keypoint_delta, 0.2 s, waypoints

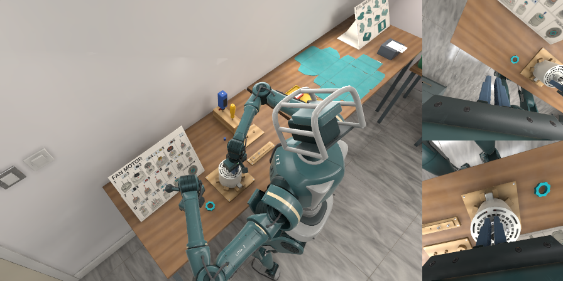R 65 1231 681, 0 100 -1, -76 -1 -65, 8. L -109 1068 429, 0 100 0, 47 0 88, 9. Base. Camera 2147, -3 82 58, 100 4 0

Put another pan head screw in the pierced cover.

R501504499492500497504500507 L500500500501500503497500495 B500500500
